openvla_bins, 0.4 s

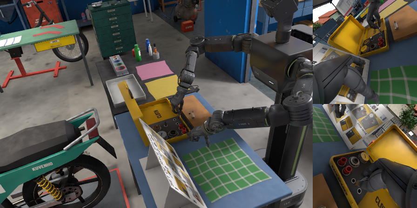R 127 45 1474, 12 81 57, -75 45 -49, 3, tips 13 30 104, 20 43 106, 5 47 105, -8 35 48, -18 34 44. L 204 179 1225, 9 81 58, 81 28 -52, 81, tips 13 9 104, 20 -88 105, 6 -88 105, -8 -34 56, -18 -33 51. Base. Camera 993, -12 -81 -57

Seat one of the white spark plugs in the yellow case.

126 139 131 128 128 128 0 128 128 128 128 128 128 128 128 128 128 128 128 128 128 128 128 128 128 128 128 128 255 128 128 128 128 128 128 128 128 128 128 128 128 128 128 128 128 128 128
